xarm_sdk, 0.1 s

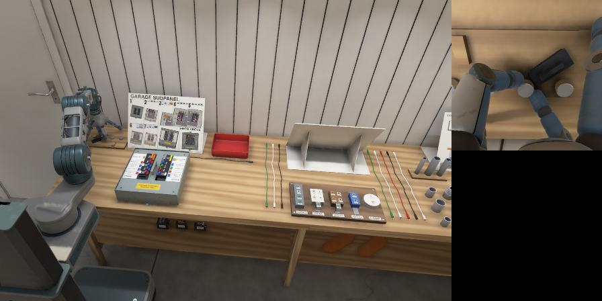R 723 118 830, 0 0 -100, 70 71 0, 17, tips 0 -19 156, 107 0 151, 0 17 155, -108 0 151. Base. Camera -635 -696 1939, 76 6 -65, 9 -100 1
arm.set_servo_cartesian([722.8, 118.0, 829.8, 179.9, 0.2, 135.2])
arm.set_gripper_position(92)
arm.move_thumb(0.0, -18.8, 156.0)
arm.move_index(107.2, 0.0, 151.4)
arm.move_middle(0.0, 17.5, 155.5)
arm.move_ring(-107.8, 0.0, 150.9)
base.move(0.0, 0.0, 0.0)

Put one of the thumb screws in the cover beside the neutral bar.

arm.set_servo_cartesian([722.8, 118.1, 836.7, 179.9, 0.2, 135.2])
arm.set_gripper_position(12)
arm.move_thumb(0.0, -13.8, 154.0)
arm.move_index(106.2, 0.0, 151.4)
arm.move_middle(0.0, 10.6, 152.5)
arm.move_ring(-104.9, 0.0, 152.9)
